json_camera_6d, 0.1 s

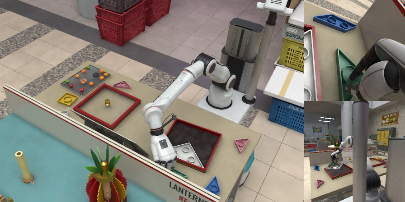R 72 328 1620, -3 75 66, 42 60 -68, 0, tips 21 51 177, 23 81 178, 9 62 105, -14 57 94, -31 56 85. Base. Camera 1348, 2 -75 -66
{"arm": {"position": [0.072, 0.328, 1.620], "rotation": [0.906, -0.258, 0.335, 0.422, 0.604, -0.676], "gripper": 0.000, "thumb": [0.021, 0.051, 0.177], "index": [0.023, 0.081, 0.178], "middle": [0.009, 0.062, 0.105], "ring": [-0.014, 0.057, 0.094], "little": [-0.031, 0.056, 0.085]}, "base": [0.000, 0.000, 0.000]}

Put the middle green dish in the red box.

{"arm": {"position": [0.072, 0.335, 1.626], "rotation": [0.905, -0.265, 0.334, 0.425, 0.605, -0.673], "gripper": 0.000, "thumb": [0.021, 0.051, 0.177], "index": [0.023, 0.081, 0.179], "middle": [0.009, 0.062, 0.106], "ring": [-0.014, 0.057, 0.095], "little": [-0.030, 0.056, 0.085]}, "base": [0.000, 0.000, 0.000]}
